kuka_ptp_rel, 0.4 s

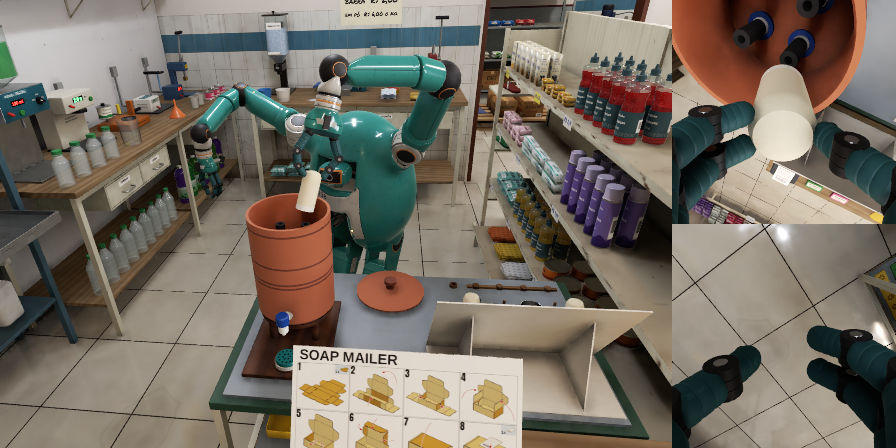R joints 77 116 -79 119 104 -73 -69, 308 -474 980, 0 0 -100, 2 100 0, 28, tips 0 -23 145, 12 22 146, -12 22 147. L joints 155 67 -125 85 -55 76 172, 521 241 1283, 40 -1 -92, -67 68 -30, 34, tips 0 26 145, 12 -26 146, -12 -25 146. Torso joints 479. Base. Camera 1266 884 1666, -70 -54 -47, -60 80 -4

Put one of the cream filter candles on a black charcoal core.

R: PTP_REL {A1 -0.04, A2 -0.14, A3 -0.03, A4 -0.11, A5 -0.02, A6 -0.01, A7 0.00}
R: GRIP(28.2)
L: PTP_REL {A1 -9.99, A2 -11.25, A3 0.30, A4 -17.99, A5 9.14, A6 8.36, A7 -4.13}
L: GRIP(19.4)
